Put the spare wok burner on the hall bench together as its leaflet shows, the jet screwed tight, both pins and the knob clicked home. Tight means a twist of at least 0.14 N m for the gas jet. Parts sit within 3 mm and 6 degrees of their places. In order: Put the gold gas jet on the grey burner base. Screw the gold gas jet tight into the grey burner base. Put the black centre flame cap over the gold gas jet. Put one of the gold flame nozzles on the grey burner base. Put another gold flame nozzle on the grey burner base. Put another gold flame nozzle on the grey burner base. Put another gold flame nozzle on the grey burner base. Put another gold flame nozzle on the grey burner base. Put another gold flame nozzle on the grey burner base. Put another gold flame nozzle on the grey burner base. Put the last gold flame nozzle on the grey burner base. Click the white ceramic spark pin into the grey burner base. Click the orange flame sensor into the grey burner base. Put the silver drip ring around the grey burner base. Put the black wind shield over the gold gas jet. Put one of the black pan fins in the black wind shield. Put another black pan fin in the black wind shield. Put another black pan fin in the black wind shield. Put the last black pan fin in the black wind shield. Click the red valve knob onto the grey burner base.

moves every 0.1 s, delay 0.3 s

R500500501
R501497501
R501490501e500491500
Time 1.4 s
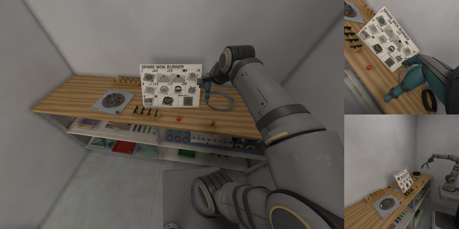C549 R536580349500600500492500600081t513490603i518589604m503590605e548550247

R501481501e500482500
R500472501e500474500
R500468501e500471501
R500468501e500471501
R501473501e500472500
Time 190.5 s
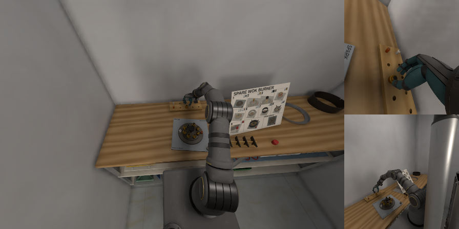C549 R531658411500600499427500568025t513521605i520558606m505559605e546584323

hold
R500502500t500498500i500502500m500501500
R500505499
R500515499
R501523499
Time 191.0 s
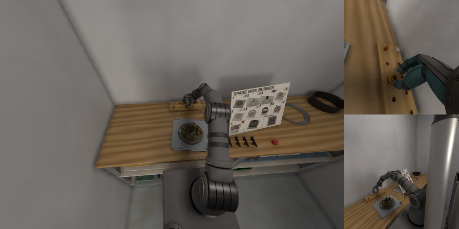C549 R531659413500600500427500569025t513521605i520558606m505559605e546586324

R501521500
R501513500
hold
hold
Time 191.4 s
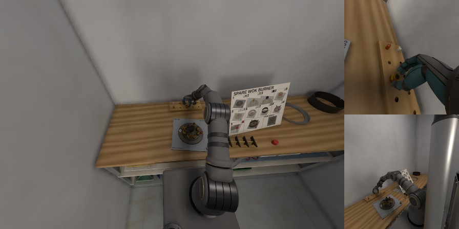C549 R531663413500600500427500569028t512519605i520560606m505559605e546588324

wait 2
Rt500506500i500494500m500495500
hold
Ri500494500m500495500
Rt500505500i500493500m500495500
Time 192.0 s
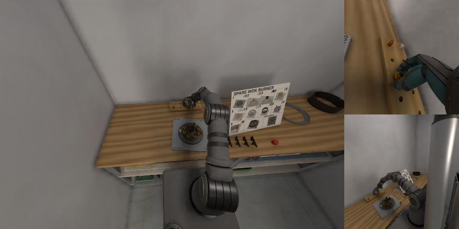C549 R531666413500600500427500569028t512519604i520560606m505560605e546589325

Rt500499500m500499500
Rt501506499i499496499m500498499
Rt501512496i499494497m500496497
Rt502517495i499493497m500494497
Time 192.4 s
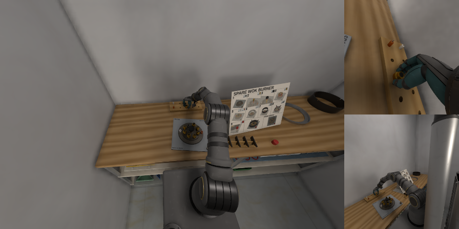C549 R531666413500600500428500569019t512523605i520555606m505554606e546589325

R501493499
R500480498500498500500i498491497m499493498
R500469487500496500500
R499467469500493500500
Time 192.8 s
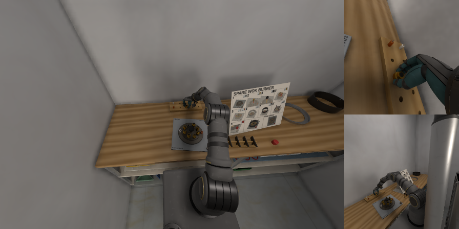C549 R531666413500600500427500569017t512525604i521554606m506553605e547589325

R499473451500491500500
R498482438500489500500e504449464
R498491432500488500500
R498496430499488500500
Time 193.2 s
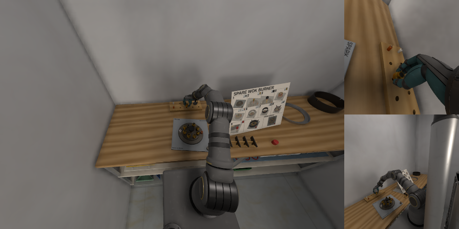C549 R531659409500600500425500566016t512525604i520554605m505553605e547582322

R498498431499488500500
R498499432499489500500
R499502441499491500500
R499507453499493500500
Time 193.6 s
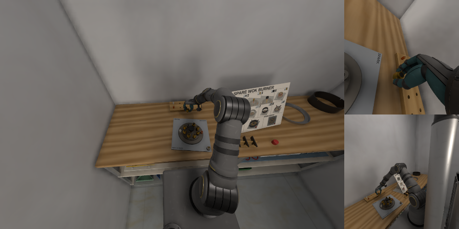C549 R531654389500600501418499557016t512525604i520553605m505553605e549567310

R499509469
R500507483
hold
hold
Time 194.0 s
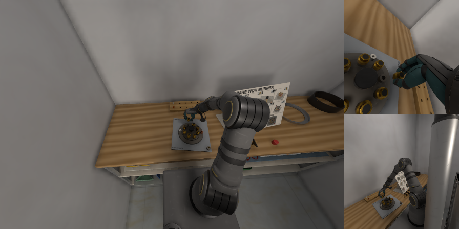C549 R530655369500600501412500548016t512525604i520553605m505553605e550558300

hold
hold
R501500501
hold
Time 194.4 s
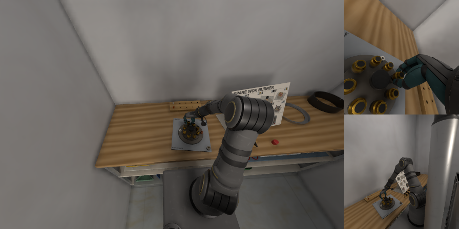C549 R530657365500600500411500546016t512525604i520553605m505553605e550557298

R501502501
R501504500
R500506500
R500508500t501515495m500494498
R500509500
R500509501
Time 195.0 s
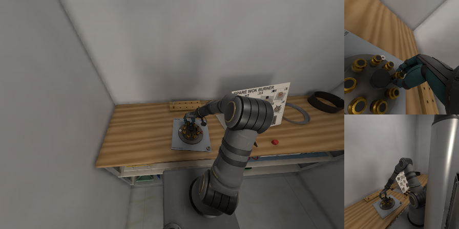C549 R530658365500600500411500546016t512525604i520553605m505553605e550558299

R501507500
hold
hold
R500500500
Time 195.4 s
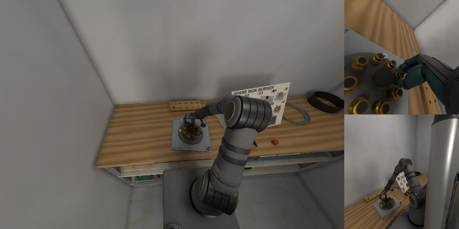C549 R530660365500600500411500546016t512525604i520554605m505553605e551559300

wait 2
Rt501508498i499496499m500497499
Rt500501500i500501500m500500501
Rt500499500m500501500
Rt500499500i500502500m500502500
Rt500498500i500502500m500502499
Rt500498500i500503500m500503500
Rt500497500
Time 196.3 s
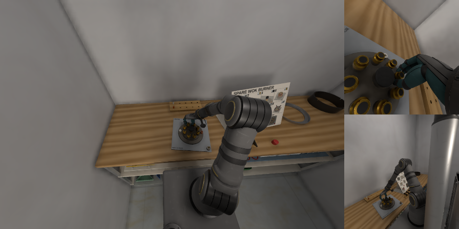C549 R530661365500600500411500546020t512523605i520555606m505554606e551559301

hold
Rt500499500
hold
hold
hold
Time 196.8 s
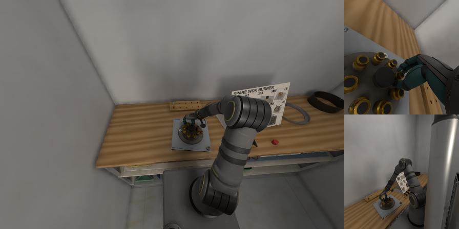C549 R530661365500600500411500546025t512520605i520558606m505557605e551559301

R500491501
R500475502
R495466513501504500500
R486467532503509500500t501500500m500501500
R477476550504515499500
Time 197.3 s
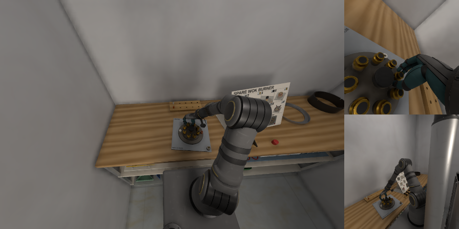C549 R530660365500600500411500546025t512520605i520558606m505557605e551559300

R471487563505520499500
R469494568506524498500
R468499570507526498500
R467500570508527497500
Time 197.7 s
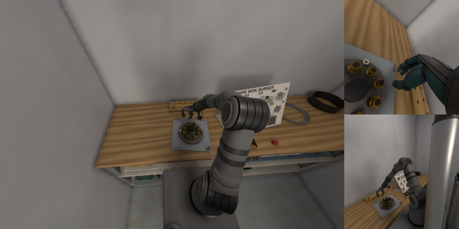C549 R526650376501600502417499555026t512520605i520558606m505558606e548557299

R467500571508528497500
R468502570507527496500
R468506569507524496500
R472513558506519496500
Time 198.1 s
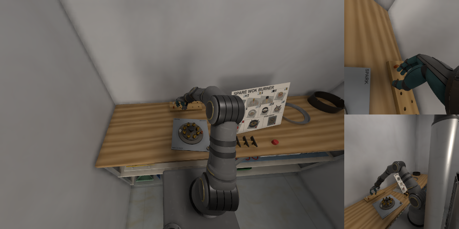C549 R516650398505600508435498576026t513520605i520558606m505558606e540563308

R478522540505514497500
R487523522504509498500
R494517510
hold
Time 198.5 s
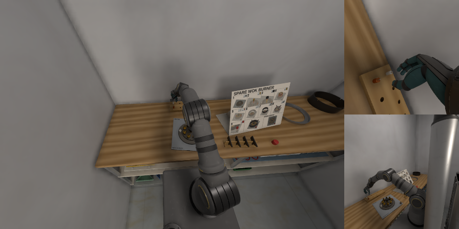C549 R507652419511599511457495590026t513520605i520558606m505558606e524578317

hold
hold
hold
R501502500t500503500i500497500m500497500
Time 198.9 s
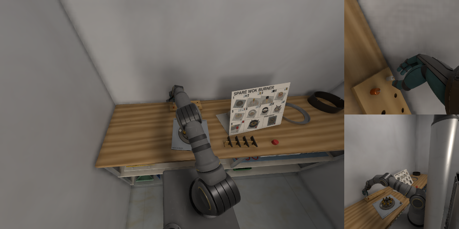C549 R504657423513598513462493592026t513520605i520558606m505558606e518586320

R502505500t501510498i499495499m500495498
R502515499t500502500i500498500m500498500
R501523499
R501521499
R501513500
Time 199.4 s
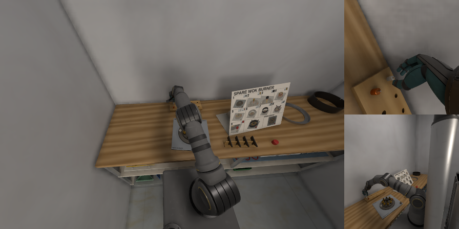C549 R504658423513598513462493592020t513524604i520556605m505556605e518587320

hold
hold
hold
hold
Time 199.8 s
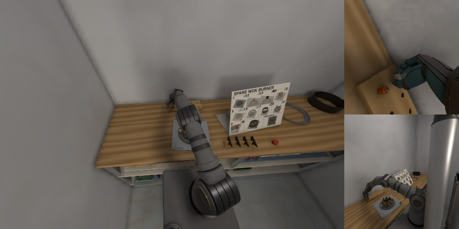C549 R504664423513598513462493592020t513523604i520556605m505556605e519589322

Rt500504500i500494500m500495500
hold
Rt500505500i500494500m500494500
Rt500505500i500494500m500494500
Rt500504500i500494500m500494500
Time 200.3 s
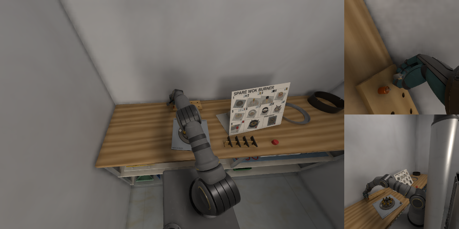C549 R504665423513598513462493592016t513525605i520553606m505553606e519589322

Rt500501500i500496500m500494500
Rt500504499i499496499m500498499
Rt501512496i498494497m500496497
Rt502518493i498491496m500493495
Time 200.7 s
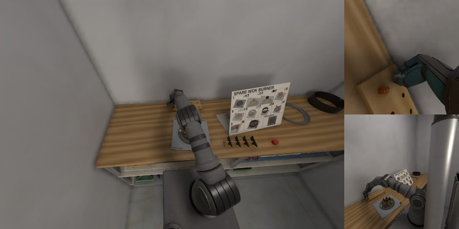C549 R504664423513598513462493592007t513528605i521547606m505547606e519589322

hold
R501491500t502517493i498491496m499492496
R501476500500502500500t502517494m499492496
R502462491500504500500t502516494i497490496
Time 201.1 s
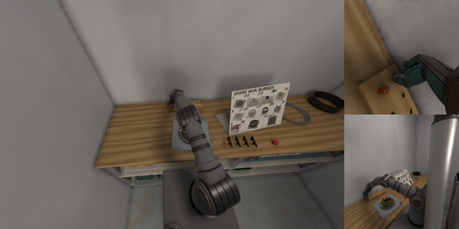C549 R504665423513598513462493592004t513530604i521546606m505546605e519589322

R505456474500506500500e488457472
R507461455500507500500e488446460
R510471441500508500500t502518493i497489496m500491496e489444452
R512483432500509500500
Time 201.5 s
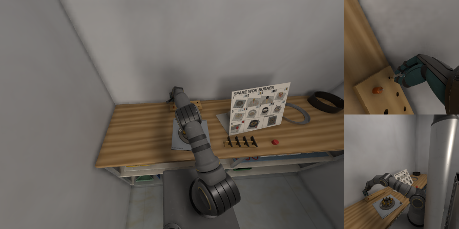C549 R504657421514598513464493593003t513531604i521546606m505546605e518586320

R513491428499510500500
R514497427499511500500
R514499427499511500500
R514500427499511500500
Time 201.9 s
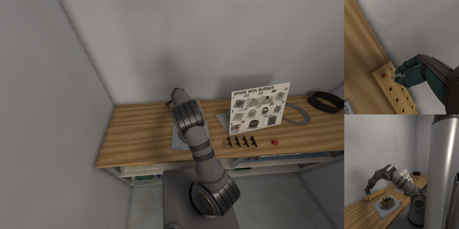C549 R507648403515598513472492596003t513531604i521546606m505546605e515569306

R514500427499511500500
R513503428499510499500
R513508431499509499500
R511515442499507499500
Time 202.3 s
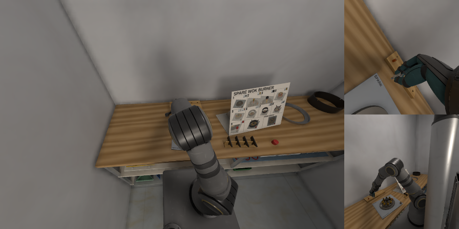C549 R512648380516598511484492598003t513531604i521546606m505546605e513558289

R508522460499505500500
R505523478
Rt502515494i497490496m499493496
hold
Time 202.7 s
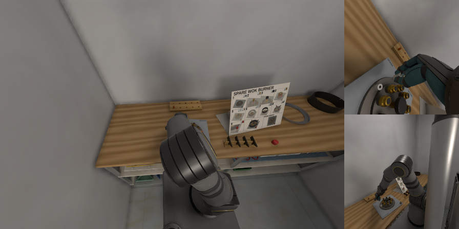C549 R515651359517598509493492599003t513531604i521546606m505546605e510554271

R501502499500501500500
hold
hold
R500501501500500504500
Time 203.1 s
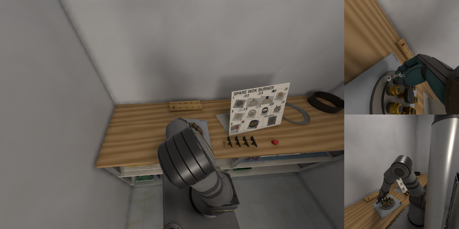C549 R516656355517598508495493600003t513530604i520546606m505546605e509555271

R500501501501500508500t502516494
R500501501501500508500
Rt502517493i498489495m500493496
R500502500m500492496
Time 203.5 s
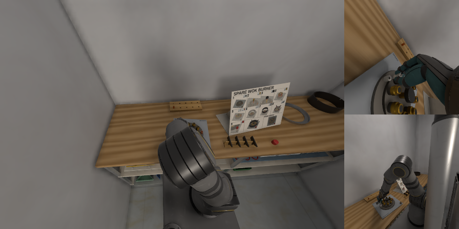C549 R516656355515599508496493600003t513530604i520546606m505546605e509555271

R500504500t503518493
R501506501i496490496
R501507501
hold
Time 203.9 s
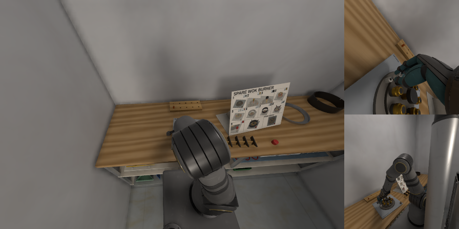C549 R515657355510599509496492600003t512531604i522545605m505546605e515552274

hold
R500501500
hold
hold
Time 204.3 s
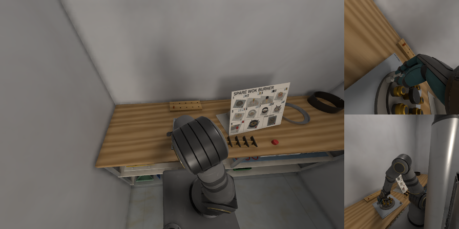C549 R516659355510599509496492600003t513531604i520547606m505546605e515553276

R501504500
R501508500
R500511500
R500512500
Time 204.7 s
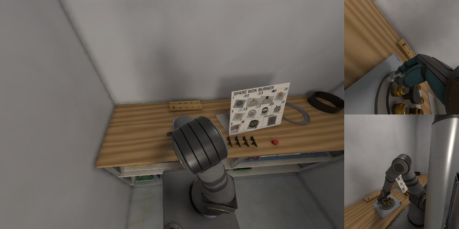C549 R515659355510599509496492600004t513531604i520547606m505546605e515553276

R500511500
R500511499
R500509500
hold
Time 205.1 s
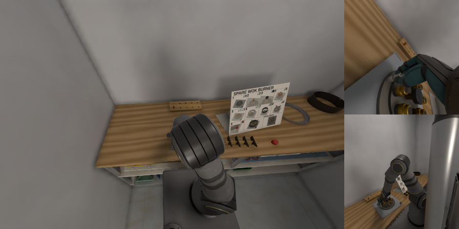C549 R516661355510599509496491600003t513531604i520547606m505546605e514554279

hold
hold
R500504500
R500502500
R500500500
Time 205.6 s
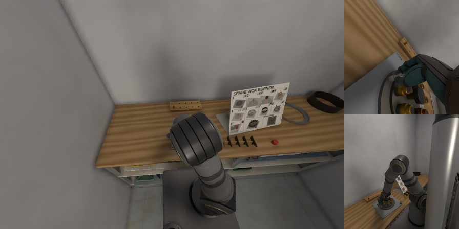C549 R516662355509599510496491600003t513531604i520547606m505546605e514554280

R500498500
R500498500
hold
hold
R500499500
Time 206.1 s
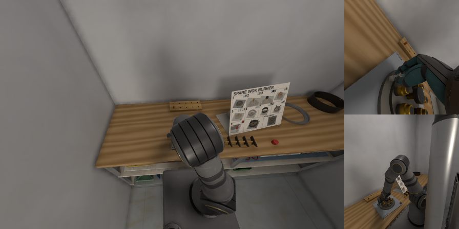C549 R516662355509599509496492600003t513531604i520547606m505546605e514554279

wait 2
Rt501509497i499494498m500495498
Rt500499500i500499500m500499500
Ri500501500m500501500
Rt500499500i499502500m500502500
Rt500498500m500502500
Rt500497500i499503500m500503500
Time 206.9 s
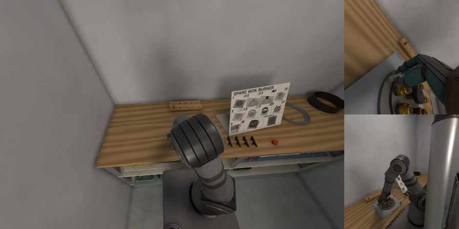C549 R516662355510599509496492600006t513529604i520548606m505547606e514554279

Rt500493500i500508499m500508499
Rt500495500m500508499
Rt500497500i501504499m501505499
Rm501501500
Ri500499500
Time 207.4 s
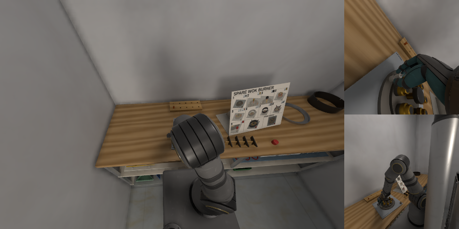C549 R516661355510599509496492600017t513524604i519554606m505553605e515554279

hold
R501490501500499500500
R501475502
R498463511500495501500
R494460528499491502500
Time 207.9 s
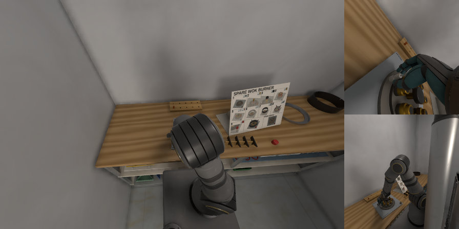C549 R516661355510599509496492600021t513523604i520556605m506556605e515554279

R493467540499489502500
R495478544499489502500
R495488540500490502500
R495493537500490502500
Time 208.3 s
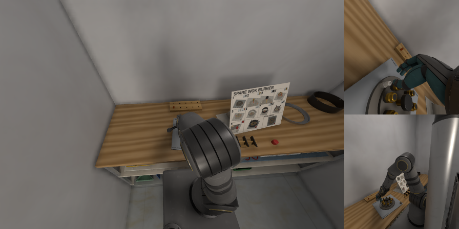C549 R514651360508599509490492599021t513523604i520556605m506556605e519551274

R494495537500489502500
R493497544500487503500e523511539
R491498553499485504500e524518546
R489499562499482505500e522526553
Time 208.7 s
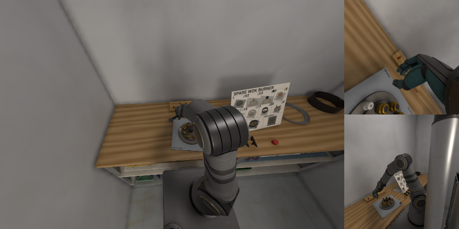C549 R512647372506599509479493597021t513523604i520556605m506556605e526551283

R489501568499481505500e520535557
R489509569499481504500e515544558
R490519565499483504500
R493528549499487503500
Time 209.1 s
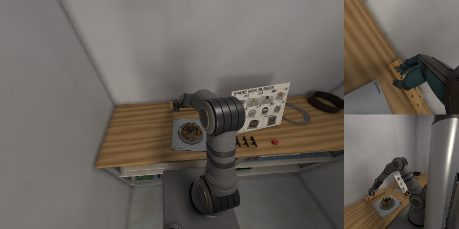C549 R509646389502600508462494592021t513523604i520556605m506556605e532556297

R497533530500491502500
R499527514500495501500
R499517505
hold
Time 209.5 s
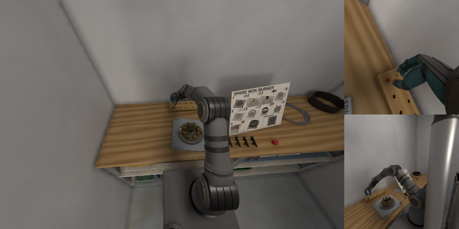C549 R506652408497600505446494584021t513523604i520556605m506556605e536571314

hold
hold
R500502499
R500505499500499500500
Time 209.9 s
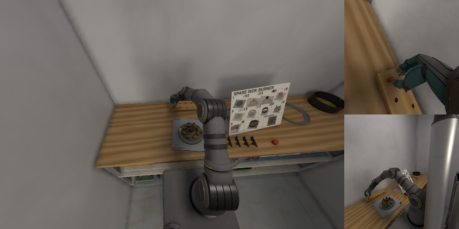C549 R505657411496600505444493583021t513523604i520556605m506556605e537577319

R501515499
R501523499
R501521499
R501513500
hold
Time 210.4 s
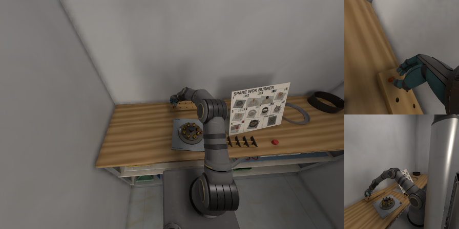C549 R505659411496600505443493582021t513523604i520556605m506556605e538578320

R500501500
hold
hold
Rt500504500i500495500m500496500
